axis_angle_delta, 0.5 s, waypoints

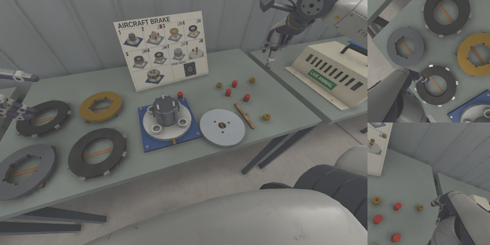R 507 -461 218, 0 0 -100, 86 -50 0, 72, tips 15 -12 123, 15 105 124, 6 44 75, -10 40 67, -22 39 59. L 466 252 253, -1 -77 -64, 0 -64 77, 96, tips 15 12 123, 24 -105 124, 6 -106 125, -10 -40 66, -22 -39 60. Base. Head -17 53. Camera 121 -22 478, 58 -18 -80, -30 -95 0

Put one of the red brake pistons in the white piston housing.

right position: 0.0 0.0 -3.4; rotation: 0.89 -0.27 0.37 0.5; gripper: 4.7; thumb: 0.0 1.5 0.2; index: 0.0 -2.2 0.2; middle: 0.0 0.0 0.0; ring: 0.0 0.0 0.0; little: 0.0 0.0 0.1
left position: 0.0 0.0 0.0; thumb: 0.0 0.0 0.0; index: -0.1 0.0 0.0; ring: 0.0 0.0 0.0; little: 0.1 0.0 0.0
base: 0.0 -0.1 0.0
